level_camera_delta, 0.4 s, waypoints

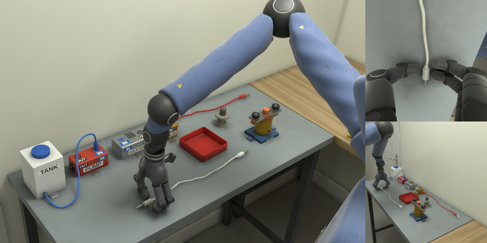R -34 1070 1106, -3 100 -3, 63 0 -77, 25, tips 0 -24 159, 15 23 160, -15 24 160. Base. Camera 1072, 3 56 82, 100 -6 0

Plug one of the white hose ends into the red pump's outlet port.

R499501500499500502490t500505500i500495500m500495500 B500500500
